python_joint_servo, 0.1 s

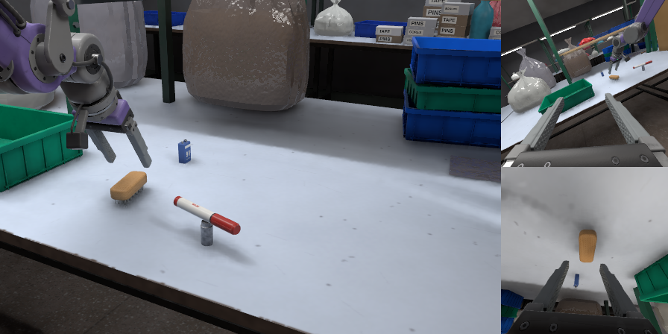R joints 33 32 126 5 49 0, 517 -540 80, 48 -30 -83, 55 83 2, 60. L joints 8 13 154 90 64 67, 395 24 218, 56 -83 -9, -81 -51 -29, 80. Torso joints 275. Camera -337 -491 389, 89 -29 -36, -31 -95 1
right.servo_j([0.577, 0.551, 2.201, 0.095, 0.851, 0.004])
right.gripper.move(0.060)
left.servo_j([0.138, 0.236, 2.692, 1.563, 1.110, 1.161])
left.gripper.move(0.080)
torso.move(0.275)

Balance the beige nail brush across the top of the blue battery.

right.servo_j([0.572, 0.560, 2.214, 0.097, 0.840, -0.032])
